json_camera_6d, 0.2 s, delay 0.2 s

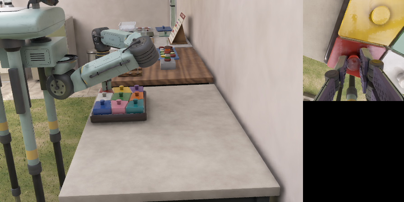R -223 -74 1666, 3 94 35, 41 30 -86, 20. Base. Camera 1409, -4 -94 -35
{"arm": {"position": [-0.223, -0.074, 1.666], "rotation": [0.913, -0.171, 0.371, 0.407, 0.305, -0.861], "gripper": 0.020}, "base": [0.000, 0.000, 0.000]}

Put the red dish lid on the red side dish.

{"arm": {"position": [-0.223, -0.074, 1.666], "rotation": [0.913, -0.171, 0.371, 0.407, 0.305, -0.861], "gripper": 0.036}, "base": [0.000, 0.000, 0.000]}
